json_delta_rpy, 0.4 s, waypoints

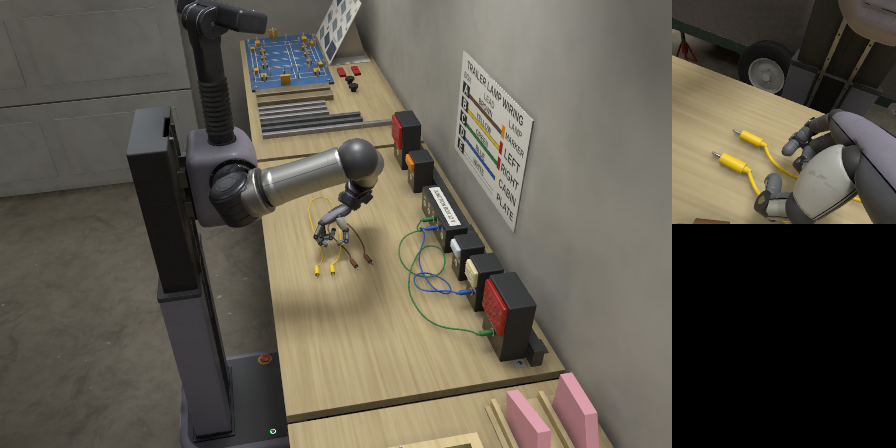R 292 -68 865, -6 -54 -84, -99 11 0, 12, tips 14 22 90, 14 57 91, 5 36 62, -9 34 55. Base. Camera 112 -1310 1845, 12 80 -59, 98 -18 -4

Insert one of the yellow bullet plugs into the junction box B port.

{"arm": {"position": {"x": -9.3, "y": -44.5, "z": -47.5}, "rotation": {"roll": 9.8, "pitch": -0.9, "yaw": 1.3}, "grip": 0.16, "thumb": {"thumb_x": 0.1, "thumb_y": -0.1, "thumb_z": -0.2}, "index": {"index_x": -0.2, "index_y": 0.1, "index_z": -0.2}, "middle": {"middle_x": 0.0, "middle_y": 0.0, "middle_z": 0.1}, "ring": {"ring_x": 0.0, "ring_y": 0.0, "ring_z": 0.1}}, "base": {"forward": -0.1, "left": 0.0, "turn_left": 0.0}}
